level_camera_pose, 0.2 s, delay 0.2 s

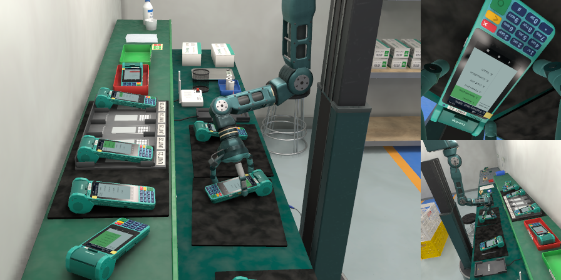R 107 858 1442, 17 98 6, -30 0 95, 125, tips 0 -71 153, 61 35 152, -61 35 152. Base. Camera 906, 1 44 90, 100 -3 0
R527715610517598506470500595125t500500500i500500500m500500500 B500500500

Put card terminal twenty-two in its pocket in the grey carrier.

R527717610516599505470500595125i500501500
